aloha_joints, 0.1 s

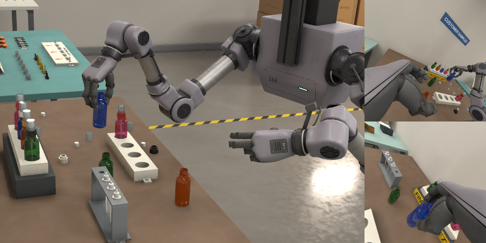R joints 50 8 101 16 -113 -4, 607 -303 219, 0 0 -100, 98 17 0, 34, tips 15 21 124, 23 70 125, 5 69 125, -12 42 56, -28 39 51. L joints 25 42 115 100 -71 45, 501 198 250, -26 -90 -34, -96 28 0, 62, tips 15 -9 125, 24 -85 125, 5 -86 125, -11 -40 66, -27 -37 60. Torso joints 388. Base. Camera 1550 1081 787, -64 -69 -35, -74 66 5
[0.443, 0.730, 2.010, 1.751, -1.246, 0.778, 0.64, 0.015, -0.009, 0.125, 0.024, -0.085, 0.125, 0.005, -0.086, 0.125, -0.011, -0.040, 0.066, -0.027, -0.037, 0.060, 0.864, 0.146, 1.758, 0.271, -1.974, -0.063, 0.35, 0.015, 0.021, 0.124, 0.023, 0.070, 0.125, 0.005, 0.069, 0.125, -0.012, 0.042, 0.056, -0.028, 0.039, 0.051, 0.388, 0.000, 0.000, 0.000]

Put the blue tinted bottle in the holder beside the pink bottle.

[0.442, 0.727, 2.012, 1.746, -1.244, 0.781, 0.64, 0.015, -0.009, 0.125, 0.024, -0.085, 0.125, 0.005, -0.085, 0.125, -0.011, -0.040, 0.066, -0.027, -0.037, 0.059, 0.867, 0.146, 1.754, 0.267, -1.975, -0.068, 0.20, 0.017, 0.035, 0.121, 0.022, 0.063, 0.124, 0.005, 0.064, 0.123, -0.012, 0.042, 0.056, -0.027, 0.039, 0.051, 0.388, -0.001, 0.001, 0.001]
